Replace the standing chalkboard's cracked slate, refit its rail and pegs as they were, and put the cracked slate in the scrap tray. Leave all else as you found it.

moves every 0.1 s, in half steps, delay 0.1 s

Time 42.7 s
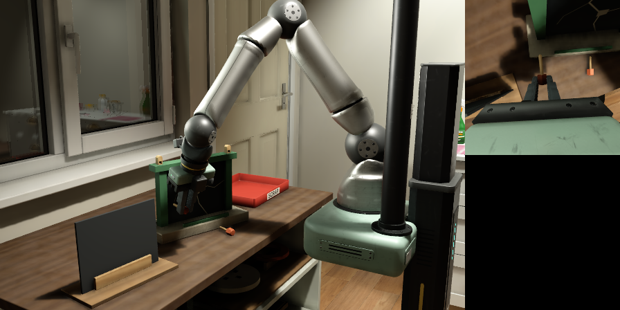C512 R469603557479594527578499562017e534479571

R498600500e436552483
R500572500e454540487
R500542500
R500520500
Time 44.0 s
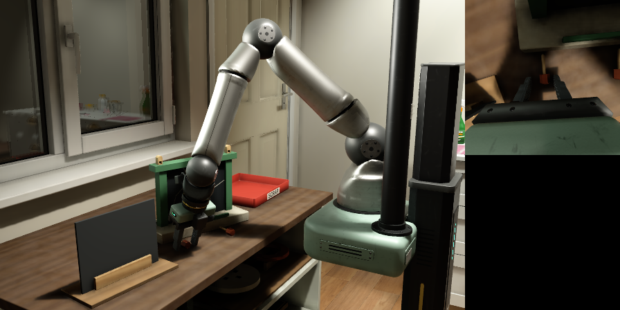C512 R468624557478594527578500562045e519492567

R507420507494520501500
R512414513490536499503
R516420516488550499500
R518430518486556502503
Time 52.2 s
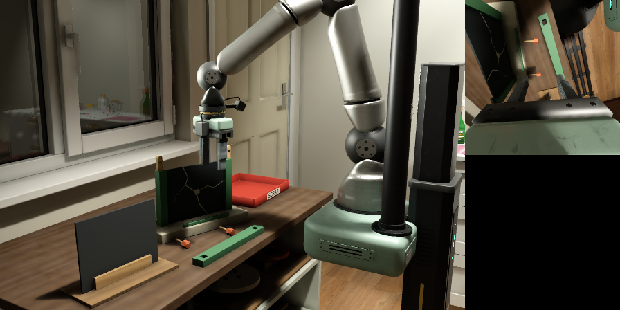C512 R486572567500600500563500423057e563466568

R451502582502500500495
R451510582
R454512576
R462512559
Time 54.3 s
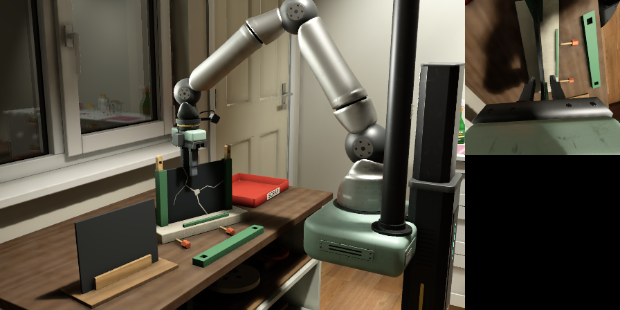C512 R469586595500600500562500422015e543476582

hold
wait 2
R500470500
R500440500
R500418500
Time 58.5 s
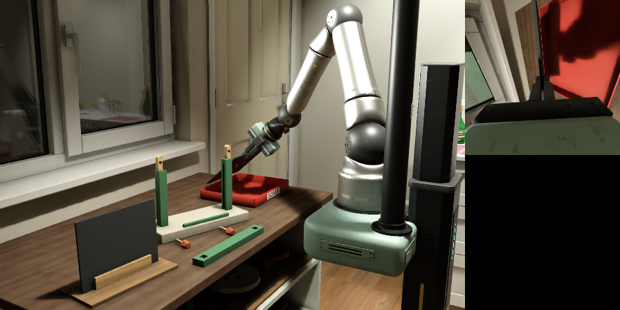C512 R510591678437567539557574465004e580478614

hold
R502522500
R502544500
R500548500500500502500
R500540498
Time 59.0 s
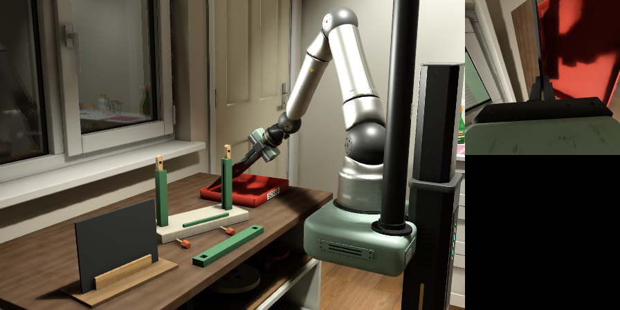C512 R510598678436567538557574465004e578481617

R500526498
R500510500500498500540
R502502500500498500540
R500500500500500500528
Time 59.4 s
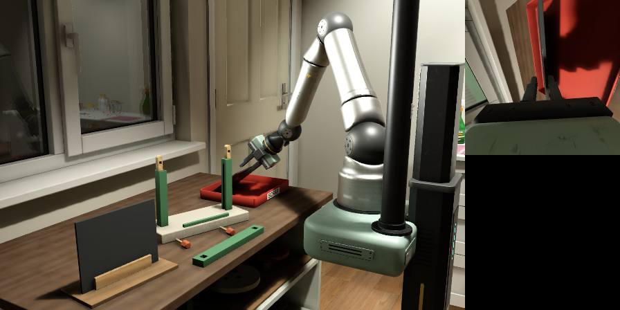C512 R511602678436567538557574466037e576484621

hold
R502502500
R510518497
R515536490e496518521
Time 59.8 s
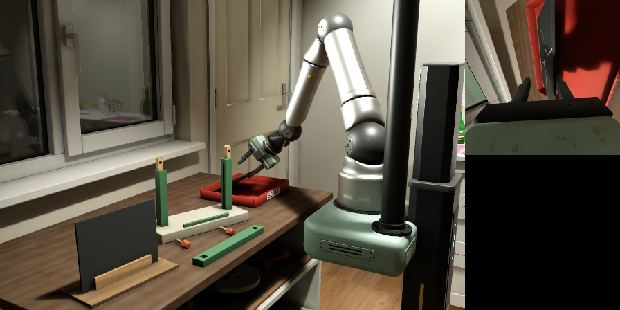C512 R511603678436567538557575466050e575484621

R517542490e495522525
R515542490e493524525
R511540493e491526525
R511538493e491524523
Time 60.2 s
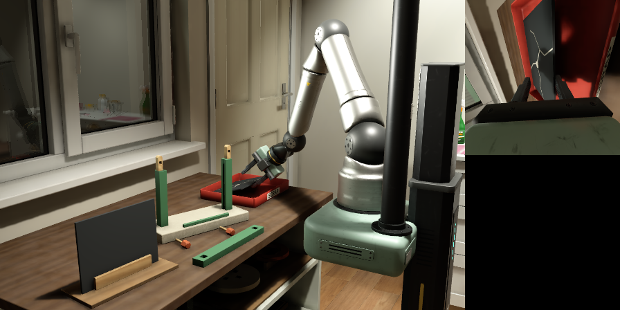C512 R514612675436567538557575466050e574489626

R517528490e498516514
R523516487e505506507
R515506490e504502502
Re502500500
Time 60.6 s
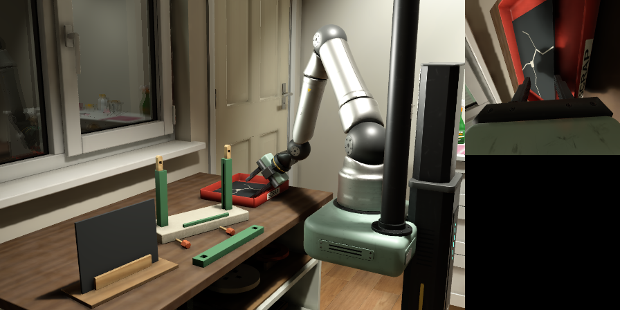C512 R518618673436567538557575466050e574492630

R500500500
hold
R504496500
R517478490
R534458480
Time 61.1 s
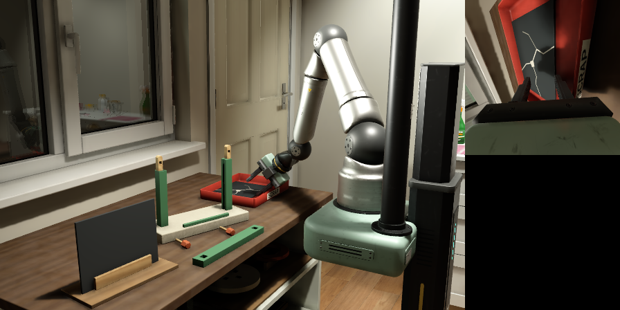C512 R519617673436567538557575466050e574492629

R543444471
R540436463498500498500
R516428448495502493500
R492424434490502485500
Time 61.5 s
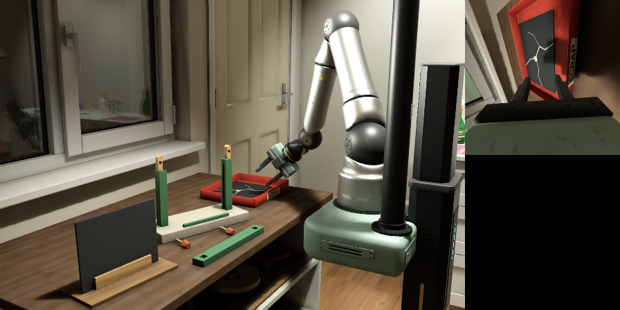C512 R527606667436567538557574465050e581481618

R478428432488502483500
R475434436488502483500e514454394
R475444444488502485497e518468411
R481454458493502489500
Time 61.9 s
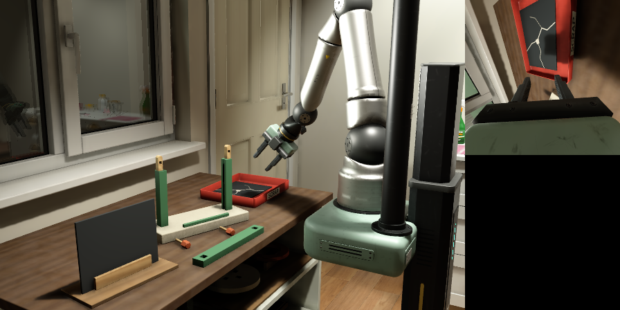C512 R523590652445577533565564459050e582468592

R482462466495502491500
R482466466493502491500
R484464464493502491500
R481462458491502491500
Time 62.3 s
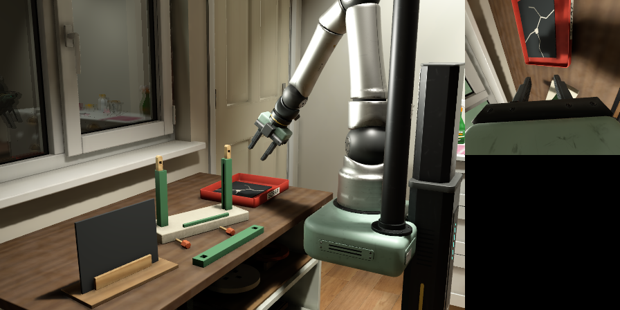C512 R519580644453583530569556455047e582464577

R478460452491502489500
R478458450491502489500
R473454437490504487500
R461448420488504483500e496504430
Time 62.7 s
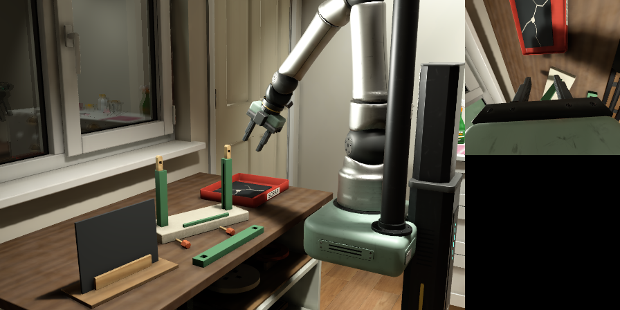C512 R515571633460588525573548451047e582463563

R451452409488504481500
R447460403488504483497
R442472402488502485497
R436482401490502487500
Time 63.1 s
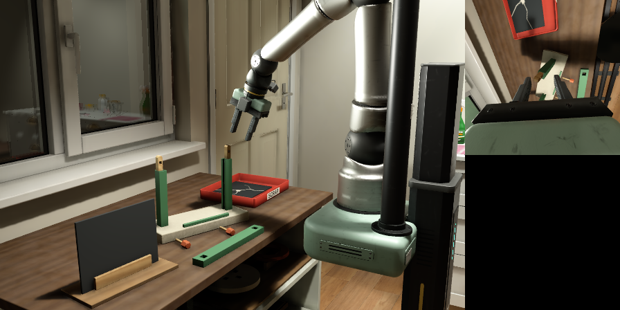C512 R504560614472594519577533445045e581464550

R437492407491502489500
R444502414491502491500
R446508420493502493500
R445510422493502495500
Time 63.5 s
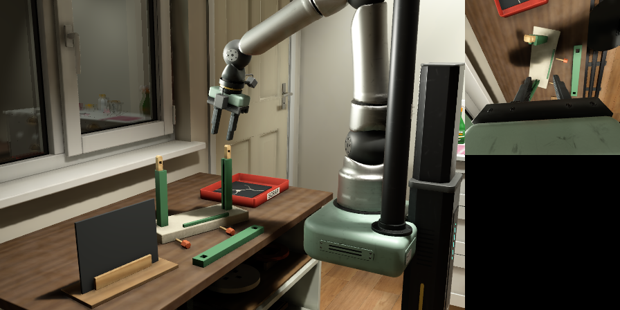C512 R491558593482597513578522442044e579463556

R443512424493502495500
R440516418495502494500
R435518407495502494500
R432518403495502493500
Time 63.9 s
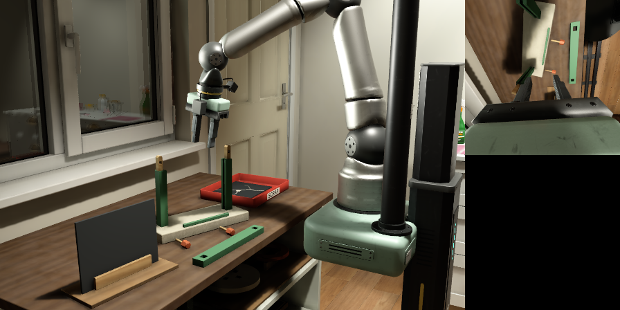C512 R478561575487599509579516440044e568467583

R431520403495502493500e390546523
R432518399493500493500e390550509
R432518403493500493500e396554490
R432518403493502493500e402552467
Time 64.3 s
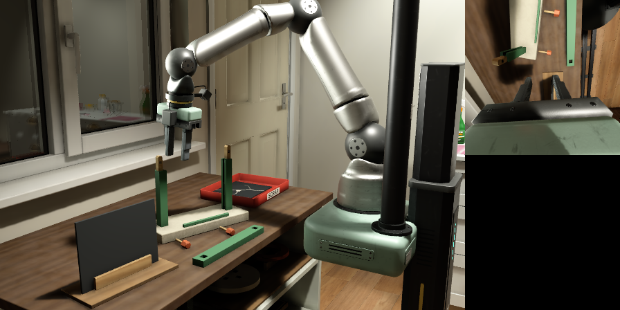C512 R463565554493600505579509439044e544477588

R432518401495502493500e411550446
R434516401495500493500
R432518401493500495500
R435524407495500494500
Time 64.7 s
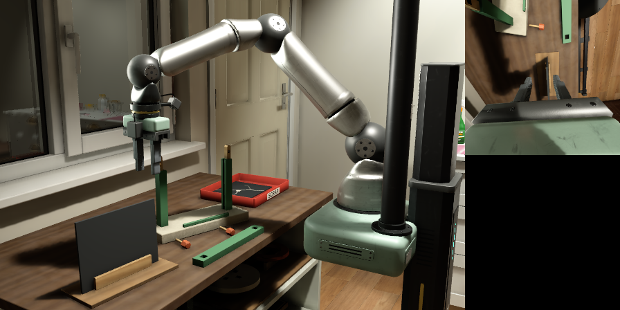C512 R448569532500600501578501438044e522490578

R444530412498500496500e432574435
R455532427498502498500
R468528449
R482518470
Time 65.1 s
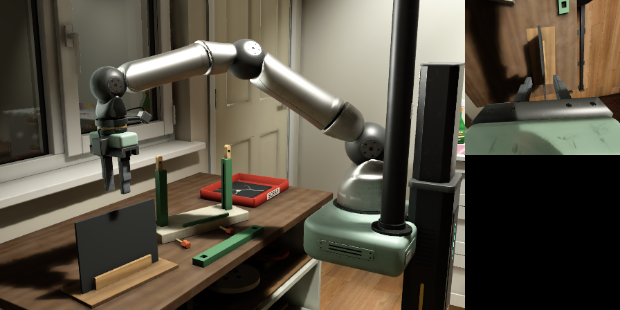C512 R435575513504600499578496437044e508505563

R490508487
hold
R500500498
hold
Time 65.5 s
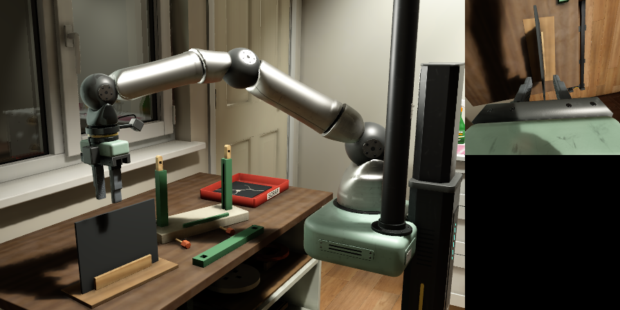C512 R432578508503600498578496437044e505509559

hold
R500504500
R500518502
R500536502
R500542500
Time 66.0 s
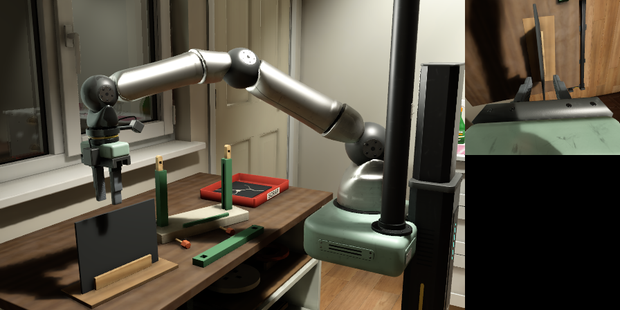C512 R432580508503600498578496437044e505509560

R500540498498500500500
R500536500
R500532502
R502518500
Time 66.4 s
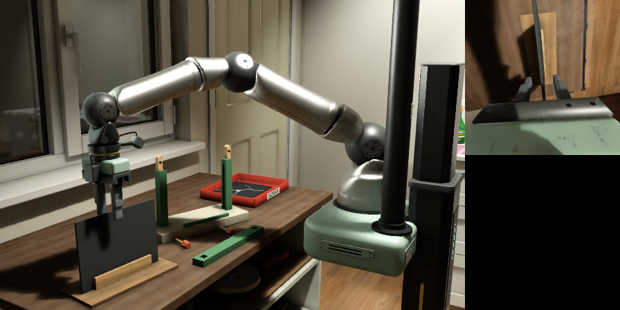C512 R432588508503600497578496437044e504512560

hold
R500500500
R500500498500500500460
R500500498500498500460
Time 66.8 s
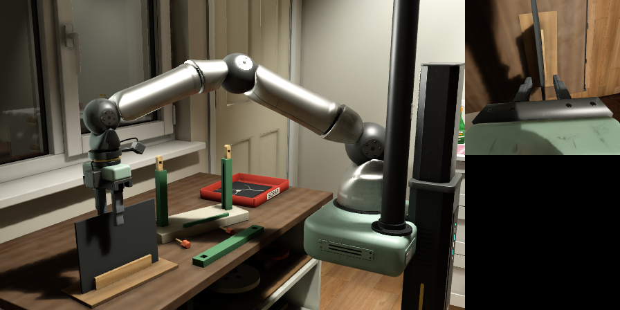C512 R433591508503600497578496437044e503512560

R500500500500500500460
R500500500500500500489
R500500500
hold
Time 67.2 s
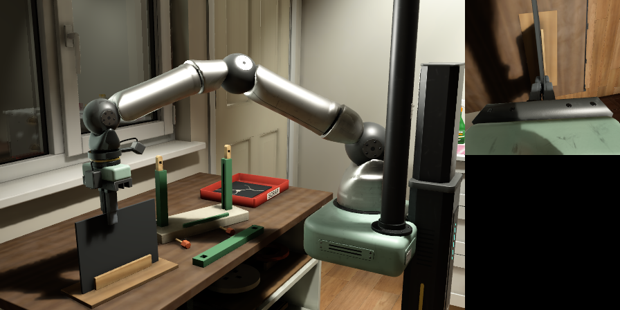C512 R433591508503600497578496437004e503513560

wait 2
R498472500e502496504
R498442504e508486503
R504424514500502500500e517470504
R509420523502504500500e521464512
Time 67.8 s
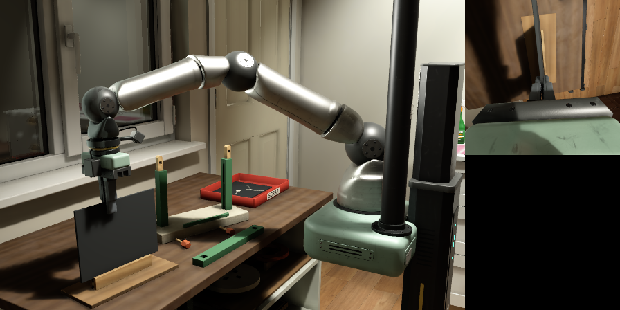C512 R432583509503600497578496437004e504511561

R520420550502506502500
R531426575500510502500
R536426588500510500500
R536428588502510500500e557442554
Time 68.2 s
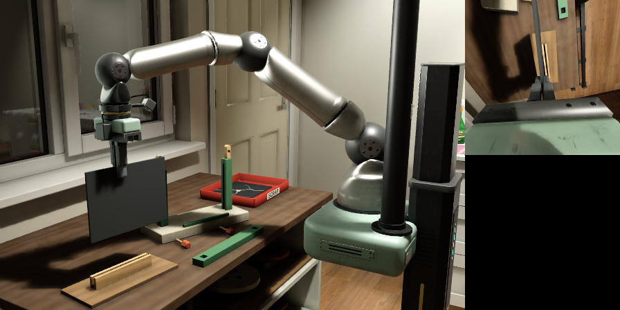C512 R438565522502600498574497433004e512499568

R538430588502510500500e560446549
R538430588502510500500e563450541
R538428586502510502500e564454535
R538428588502510502500
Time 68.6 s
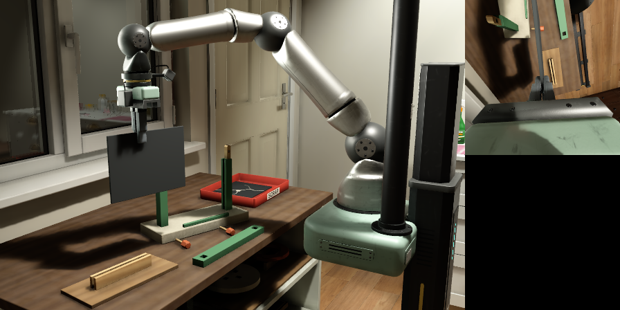C512 R446550541501600499568499427004e526487579

R539430590502508500500
R536434588500506500500
R537444590500506500500
R541456594502506500500e555476520
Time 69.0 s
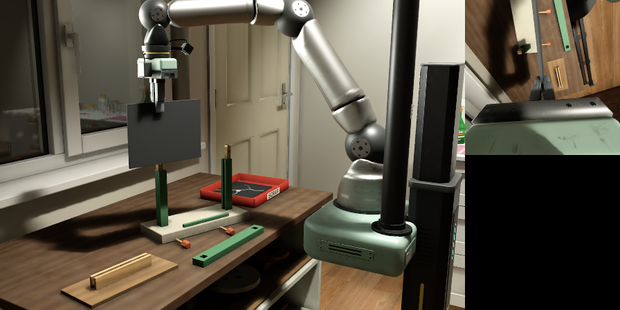C512 R455535561500600499564500423004e541478584

R539472594e553482522
R539484596
R539494594
R536502588
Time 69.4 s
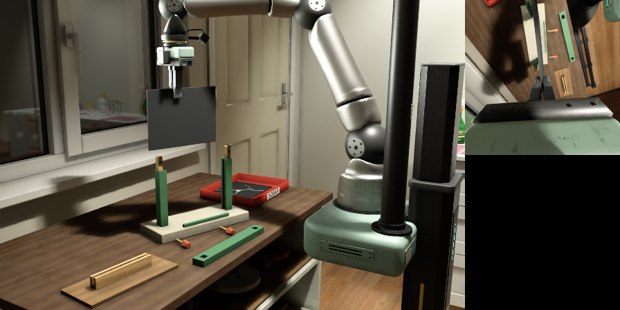C512 R464529583499600500562500422004e553473588

R528516565
R516522536
R506516515
R503508506
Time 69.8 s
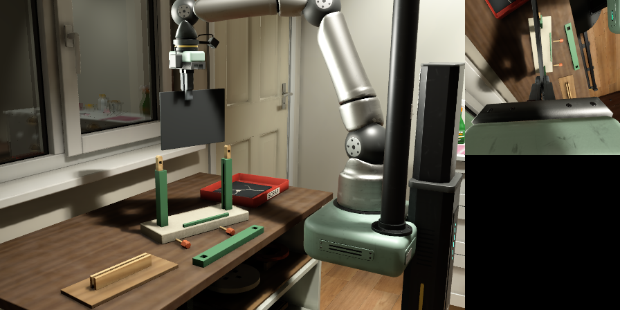C512 R469533595500600500563500422004e559471589

hold
hold
hold
R498512500e497504510
R498528500
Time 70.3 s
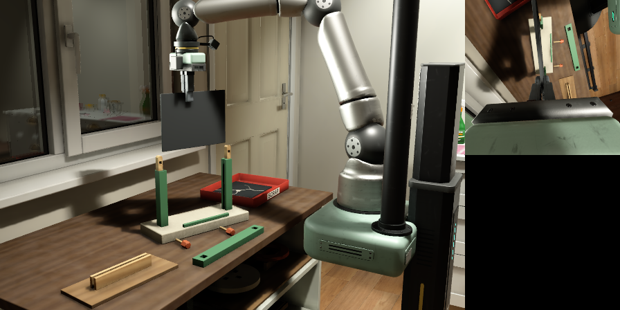C512 R469533595500600500562500422004e560471590

R498540500
R500542498
R500538498
R500530500
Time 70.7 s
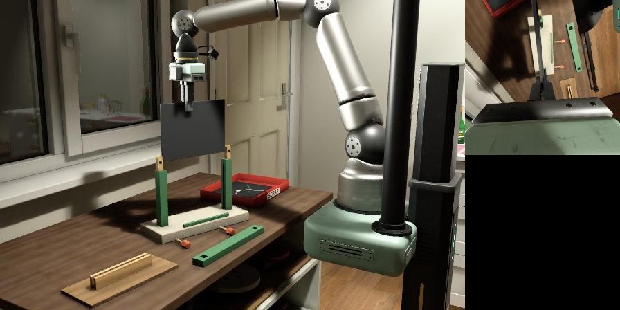C512 R469541595500600500562500422004e559472592

R502530500
R502536500
R500552500
R500568500e486512522
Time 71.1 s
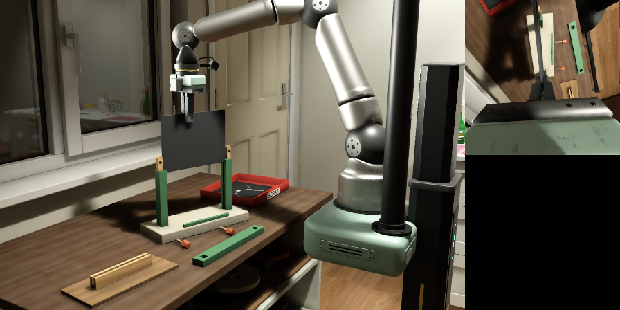C512 R469549595500600500563500422004e558473592

R500576500
R500578500
R500578500
R500576500
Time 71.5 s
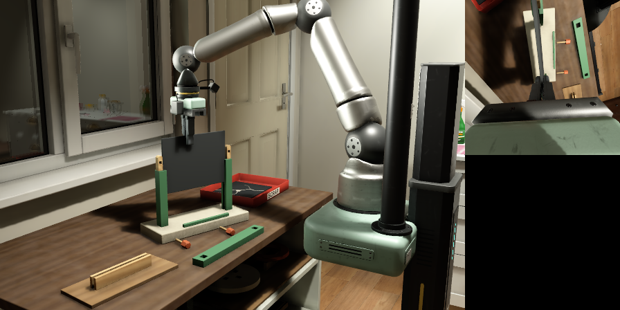C512 R469566595500600500562500422004e554476597

R500570500e476522523
R500562500
R500544500
R500528500
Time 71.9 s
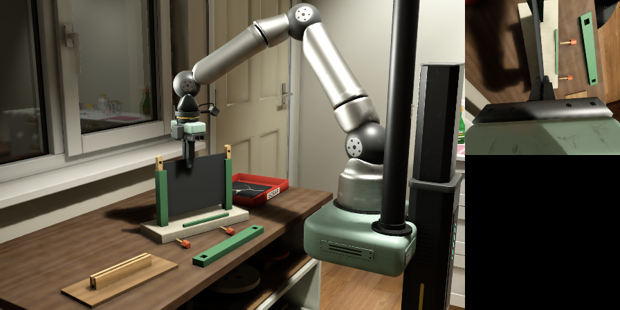C512 R469582595500600500562500422004e548480601

R500512500
R500502500
hold
hold
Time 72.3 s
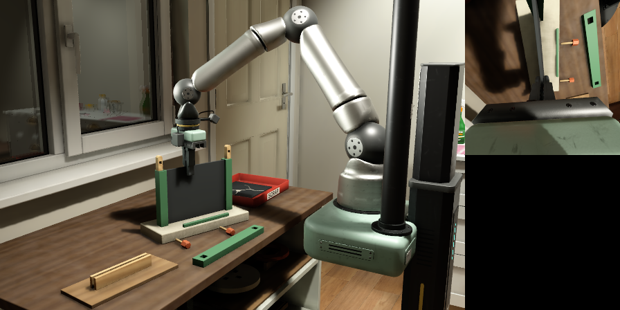C512 R469586595500600500562500422004e547481602

R500500500500500500536
hold
hold
hold
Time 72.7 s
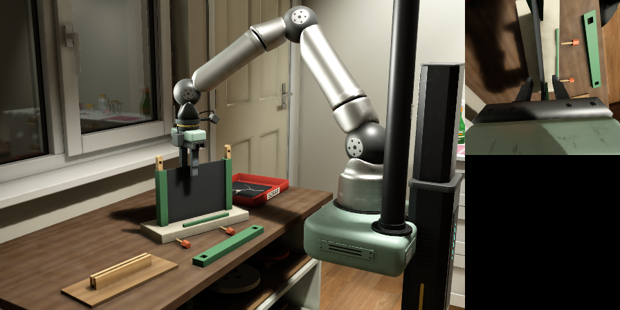C512 R469586595500600500562500422040e547481602

R500496500
R500470500
R502444496
R515438474500498500500e533474476
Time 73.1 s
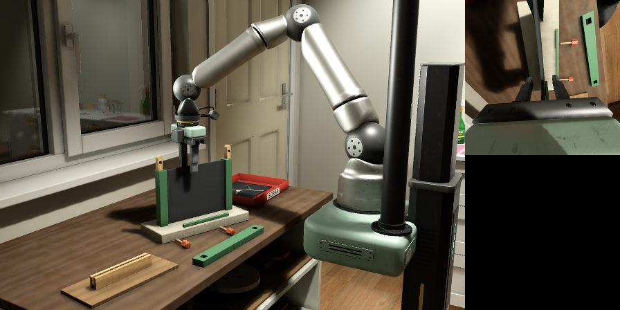C512 R469581595500600500562500422040e548480601

R532448450500494500505e539468467
R548472424500490500500e539464453
R558496407500488498504e536468448
R559514403500488498500e529476450
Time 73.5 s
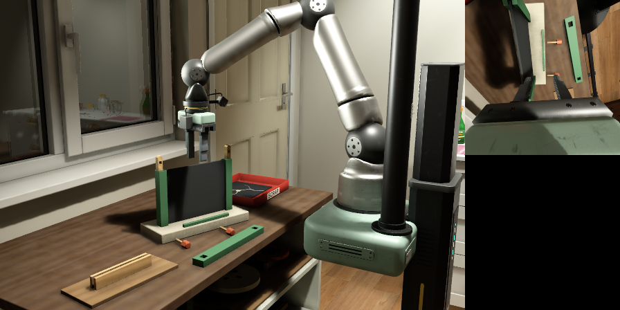C512 R477572582499600500567501426050e556473593

R558528407500486500505e519482458
R551554418500486500500e497494478
R543580433500486500504
R529598452498486498500
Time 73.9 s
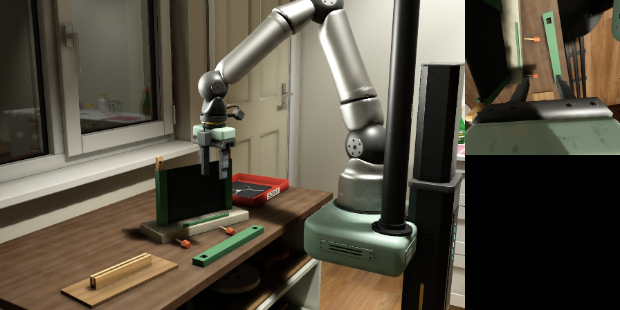C512 R489582562500600501574501433059e560469584

R520606463498488498504e427528498
R515612474500488500500e422528471
R513606476500488500500e424528454
R510582485500492500500e439526457
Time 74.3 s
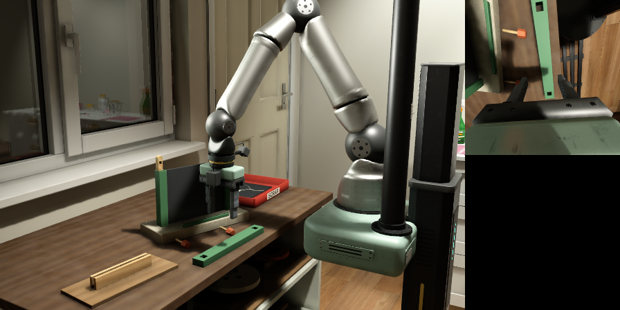C512 R494606555500600500580500441063e545475582

R507556491500494502500e460518464
R505530493e479510476
R502510498500500500503e492502487
Re499500494
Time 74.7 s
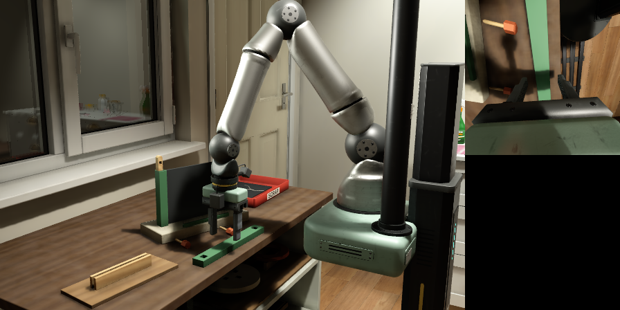C512 R495617552500600500583500444065e535480575

hold
hold
hold
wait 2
R500520500
